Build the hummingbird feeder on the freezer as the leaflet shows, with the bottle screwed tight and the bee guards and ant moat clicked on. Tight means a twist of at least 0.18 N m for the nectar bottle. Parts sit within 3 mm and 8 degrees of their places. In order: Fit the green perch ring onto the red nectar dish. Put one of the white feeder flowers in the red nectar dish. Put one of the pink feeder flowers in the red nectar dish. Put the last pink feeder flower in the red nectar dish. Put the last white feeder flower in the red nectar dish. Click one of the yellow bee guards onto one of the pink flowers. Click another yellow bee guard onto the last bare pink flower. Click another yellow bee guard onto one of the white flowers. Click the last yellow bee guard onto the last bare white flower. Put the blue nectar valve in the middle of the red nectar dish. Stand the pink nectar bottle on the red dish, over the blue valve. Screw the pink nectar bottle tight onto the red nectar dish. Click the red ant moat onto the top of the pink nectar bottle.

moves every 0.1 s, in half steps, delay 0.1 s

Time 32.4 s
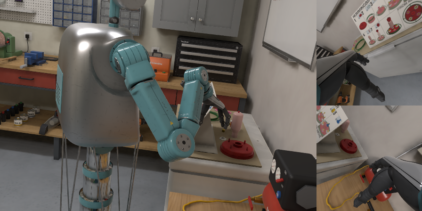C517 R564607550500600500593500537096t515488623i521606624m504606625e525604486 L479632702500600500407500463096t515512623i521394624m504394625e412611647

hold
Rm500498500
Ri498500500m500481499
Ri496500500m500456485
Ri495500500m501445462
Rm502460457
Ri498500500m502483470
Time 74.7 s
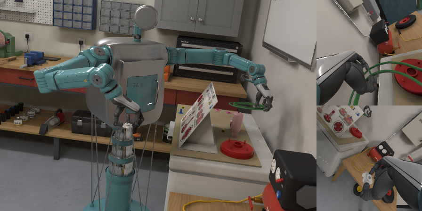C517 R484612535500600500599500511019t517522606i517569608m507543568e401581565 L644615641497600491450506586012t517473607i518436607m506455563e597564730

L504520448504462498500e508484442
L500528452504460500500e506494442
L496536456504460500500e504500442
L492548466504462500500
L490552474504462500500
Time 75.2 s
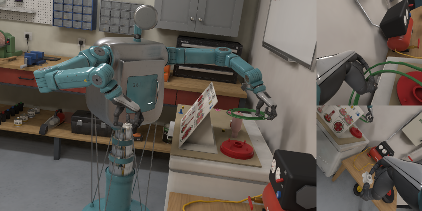C517 R484612535500600500599500511019t517522606i517569608m507543568e401581565 L644622628500600496423503564012t517473607i518436607m506455563e599562714

L488556484504460500500
L488558492504460502500
L488560498504462502500
L490562500502462502500
L492562500502464500500e492524458
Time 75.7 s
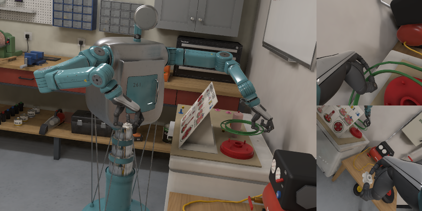C517 R484612535500600500599500511019t517522606i517569608m507543568e401581565 L641638625500600499406500533012t517473607i518436607m506455563e598567702

L494558500502468500500e492526456
L496546500500474500500e492522468
L498534502500482500500t501493496i501506498
L500514502500490500500
L498506500
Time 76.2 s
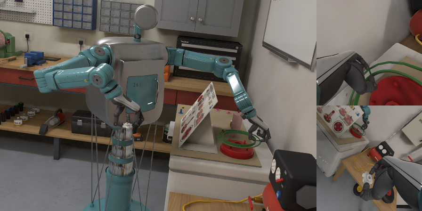C517 R484612535500600500599500511019t517522606i517569608m507543568e401581565 L640650625500600500400500509012t517472607i518436608m506455563e596573693

hold
hold
L496508500498500498500
L492516498496498494500
L492518498496498492500
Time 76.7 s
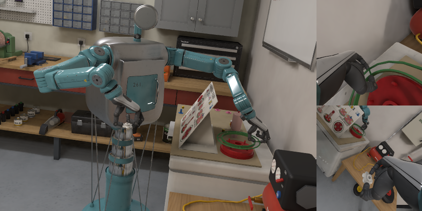C517 R484612535500600500599500511019t517522606i517569608m507543568e401581565 L639652625501600499400501508012t517472607i518435608m506455563e596574693

L494518498496498490500
L496514500498500492500
L498508500
L500506500500500498500
L504508500
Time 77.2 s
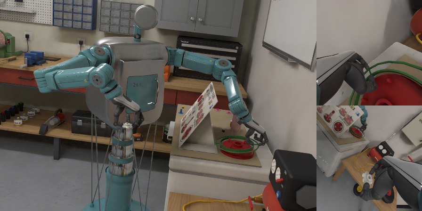C517 R484612535500600500599500511019t517522606i517569608m507543568e401581565 L638655625508600497401508508012t517472607i518435608m506455563e596576692

L506510500
L506508500
L504504498
hold
hold
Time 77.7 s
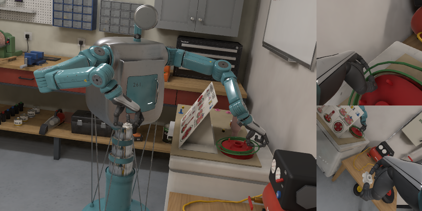C517 R484612535500600500599500511019t517522606i517569608m507543568e401581565 L640657625508600497401508507012t517472607i518435608m506455563e596578692

hold
L500500500500500498500t501497498i501504499
Lt499500500i500501500
Lt500501500i500499500
Lt500502500i500499500
Lt500502499i500498499
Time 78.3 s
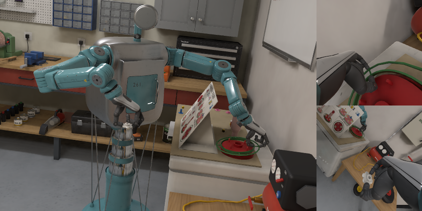C517 R484612535500600500599500511019t517522606i517569608m507543568e401581565 L640657625509600497401509507013t517473607i517434608m506455563e595578691

Lt500503500i500497500
Lt499508500i499491499m500501504
Lt498510501i498489500m500502507
Lt499507500m500502507
Lm500500506
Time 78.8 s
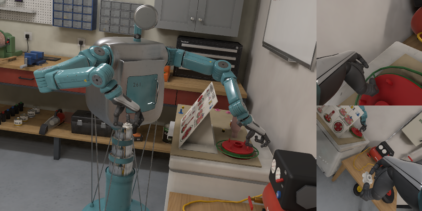C517 R484612535500600500599500511019t517522606i517569608m507543568e401581565 L640657624509600497401509507025t516481607i517425607m506457566e595578691

Li500499500m500499505
hold
L500490502
L502472504
L510458520500502502500
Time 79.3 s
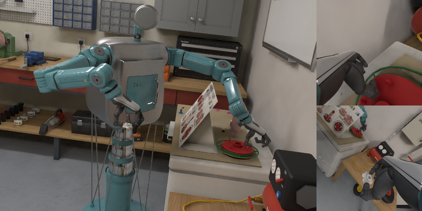C517 R484612535500600500599500511019t517522606i517569608m507543568e401581565 L640656625509600497401509507030t516484607i516421608m506457574e596577692

L522454548500506502500e516464556
L535458572500508502500
L539468590500508502500
L539476600502508502500
L535482604502508502500
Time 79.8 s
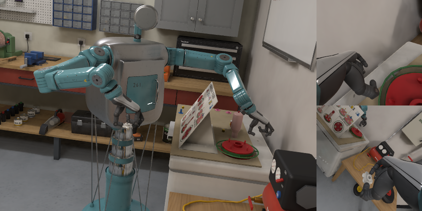C517 R484612535500600500599500511019t517522606i517569608m507543568e401581565 L646646639508600497401508512030t516484607i516421608m506456574e599570708

L529488606502508502500e491488596
L525492608500508502500e485490594
L519496608500508504500
L515498610502508504500
L509500610502508502500
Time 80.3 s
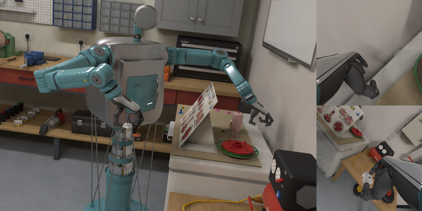C517 R484612535500600500599500511019t517522606i517569608m507543568e401581565 L654643667505600497402506520030t516484607i516421608m506456574e596568734

L501502610500508502500
L495504608500508502500
L491506608502508502500
L487510608502508502500
L481514608502508502500
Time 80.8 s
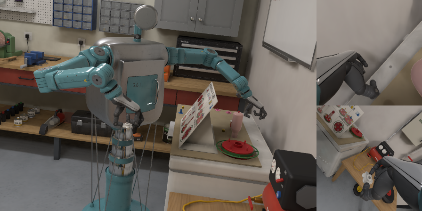C517 R484612535500600500599500511019t517522606i517569608m507543568e401581565 L654643697504600498404504528030t516484607i516421608m506456574e584571758

L477516606502510502500
L473518604502510502500e436514554
L471522604502508502500e440512548
L467528602500508502500e440508542
L467536594502508502500
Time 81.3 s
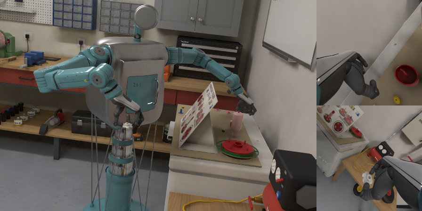C517 R484612535500600500599500511019t517522606i517569608m507543568e401581565 L647648725502600499406502535030t516484607i516421608m506456574e568574774

L471544584502508502500
L478548564502506502500
L486544540502504500500
L494532518502504500500
L498514504
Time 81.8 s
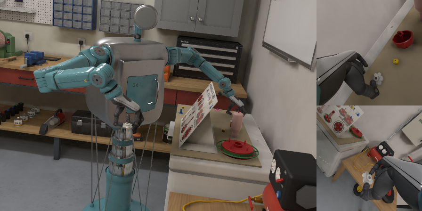C517 R484612535500600500599500511019t517522606i517569608m507543568e401581565 L640659745501600500409501541030t516484607i516421608m506456574e561574778

hold
L500500500
L500500500
L500506498
L498516498500502502500
L496524498500504502500
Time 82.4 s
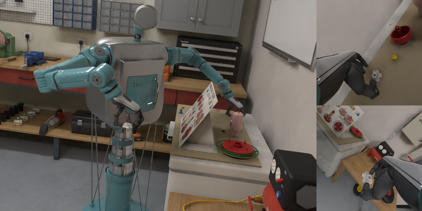C517 R484612535500600500599500511019t517522606i517569608m507543568e401581565 L640661745501600500409501542030t516484607i516421608m506456574e561575778

L498526498
L498524500e508514494
L500518500e504512496
L500512502e506504496
Le504502498
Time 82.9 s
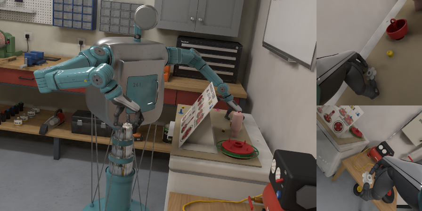C517 R484612535500600500599500511019t517522606i517569608m507543568e401581565 L639667745500600500410500543030t516484607i516421608m506456574e564577776

hold
hold
hold
Lt501495499i501505500
hold
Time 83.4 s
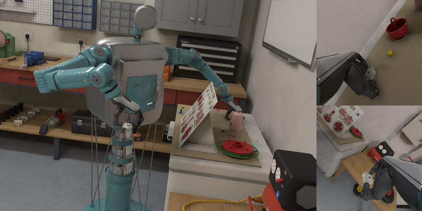C517 R484612535500600500599500511019t517522606i517569608m507543568e401581565 L639667745500600500410500543030t516484607i516422607m506456574e564577776

hold
L498502500t500496500i500505500
Li500505500
Li500505500
Lt500502500i500501500
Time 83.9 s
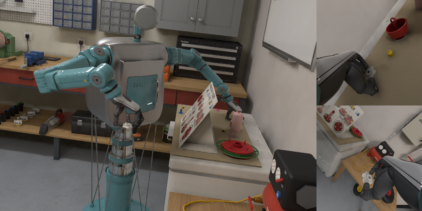C517 R484612535500600500599500511019t517522606i517569608m507543568e401581565 L639668745500600500410500543021t516478607i517428607m506456574e564577776

Lt500500499i500502499m500500499
Lt500498499i500503499m500500497
hold
L500496500t501496499i501504499m500500497
L500486500m500500497
L502472494500504500500m500500497
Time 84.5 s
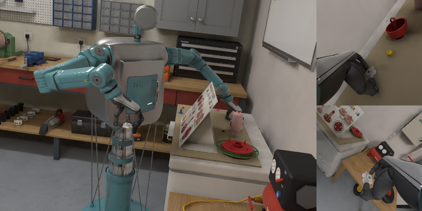C517 R484612535500600500599500511019t517522606i517569608m507543568e401581565 L639668745500600500410500543021t517479606i517428607m506456571e564577776

L506462486498512500500t500498500i500503500m500500497
L510456468498520500500
L518454444498526500500
L521458424498530502500
L521466416498532502500
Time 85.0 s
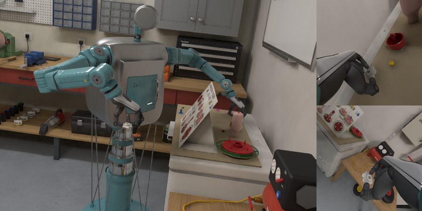C517 R484612535500600500599500511019t517522606i517569608m507543568e401581565 L641658738500600499416500555021t517479607i517428608m506456567e563577777

L519472410498534502500
L517476408496534502500
L515478408496532502500t499498499m500500501e560478452
L513480406498532502500
L507486402498532502500
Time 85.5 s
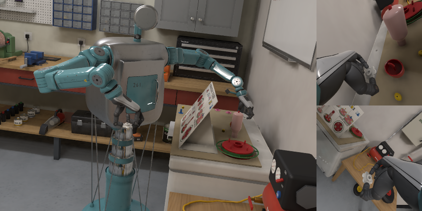C517 R484612535500600500599500511019t517522606i517569608m507543568e401581565 L646650714497600497437501578021t517479607i517428608m506456567e576574767

L505488400496532502500
L501488398498530502500
L497490398500528502500
R500500500 L493490396500528502500
L489492396498526500500
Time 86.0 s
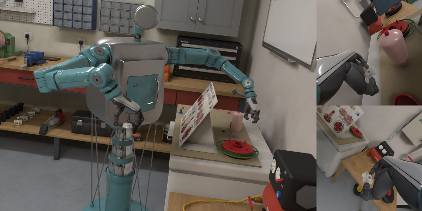C517 R484612535500600500599500511019t517522606i517569608m507543568e401581565 L647647687494600497462500592021t516479607i517428608m506456568e590570749

L485496396500524498500
L481498396500522498500
L477498396500520496500
L473500398500518496500
L471502398500516496500
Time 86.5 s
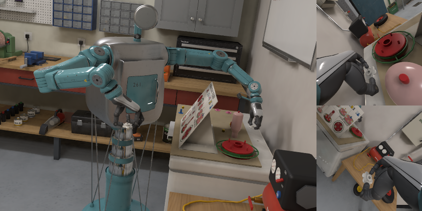C517 R484612535500600500599500511019t517522606i517569608m507543568e401581565 L643645659495600499483501599021t516479607i517428608m506456568e597570730

L467506400502516496500
L463510400500516496500e505502422
L459512402500516496500
L459514408500516496500
L459518414500514496500
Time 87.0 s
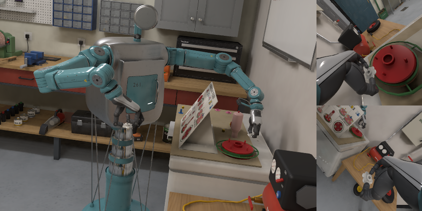C517 R484612535500600500599500511019t517522606i517569608m507543568e401581565 L634647632498600500499500600021t516479607i517428608m506456568e599571710

L465520430500512498500
L476520452500510500500
L486514472498506500500
hold
L500500498
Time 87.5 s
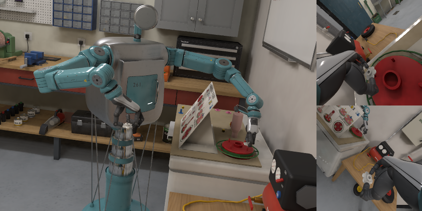C517 R484612535500600500599500511019t517522606i517569608m507543568e401581565 L626652616499600500509500600021t516479607i517428608m506456568e597576696

hold
hold
L502502502
L504504504
L506508506502502500500
L506510504
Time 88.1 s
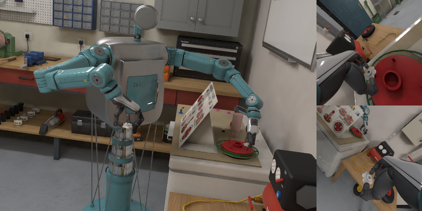C517 R484612535500600500599500511019t517522606i517569608m507543568e401581565 L626653616500600500509500600021t516479607i517428608m506456568e597577696

L504510502
L500510502
L500512500
L500512500
L500514500
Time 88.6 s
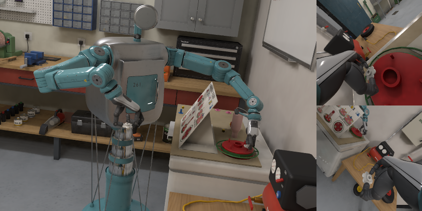C517 R484612535500600500599500511019t517522606i517569608m507543568e401581565 L627656617500600500510500600021t516478606i517428608m506456568e596579695

L500512500
L500512500500500498500
L500512500
L500512500
L500512500
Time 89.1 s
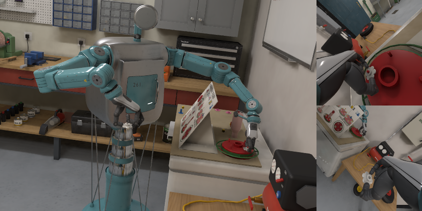C517 R484612535500600500599500511019t517522606i517569608m507543568e401581565 L627659617500600501510499600021t516479606i517428608m506456568e596581694

L500508500
L500500500
Lt500498499
Lm500500499
hold
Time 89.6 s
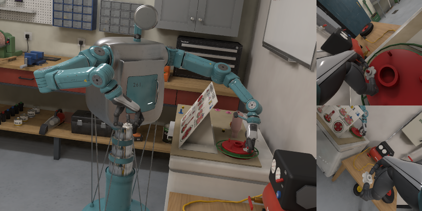C517 R484612535500600500599500511019t517522606i517569608m507543568e401581565 L627660617500600500510500600021t516479607i517428608m506456568e595582694

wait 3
Lt500499500i500502500
Lt500501500i500499500
hold
Lt500502500i500498500
Lt500503500i500497500
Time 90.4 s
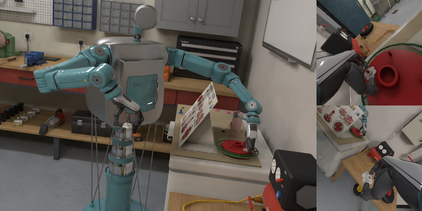C517 R484612535500600500599500511019t517522606i517569608m507543568e401581565 L627660617500600500510500600022t516479607i517428608m506456567e595582694

Lt499504500i499496500
Lt499504500i499493500m500500503
Li499494500m500500505
Li499495500m500500506
Li500499500
